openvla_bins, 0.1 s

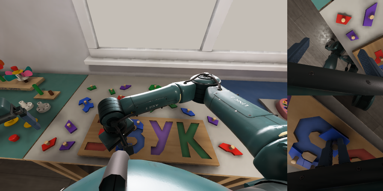R -86 192 438, 0 71 70, -69 51 -51, 13. L -398 126 333, 0 73 68, 77 -43 47, 110. Base. Camera 489, 0 -73 -69

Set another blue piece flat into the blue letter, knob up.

128 129 129 128 128 128 0 128 128 128 128 128 128 255 128 128 128
